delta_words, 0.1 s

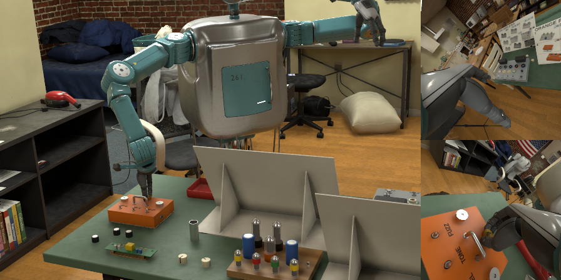R -254 747 1744, 0 100 0, -1 0 100, 18, tips 18 30 124, 24 62 125, 7 64 124. L 515 314 1960, 0 100 0, -41 0 91, 96, tips 15 12 123, 21 -106 124, 4 -106 125. Base. Camera 807, -2 31 95, 100 6 0

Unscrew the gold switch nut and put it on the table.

R up 4 away 1 cw 3 open 1t500499500i500501500m500501500 L right 0 B500500500
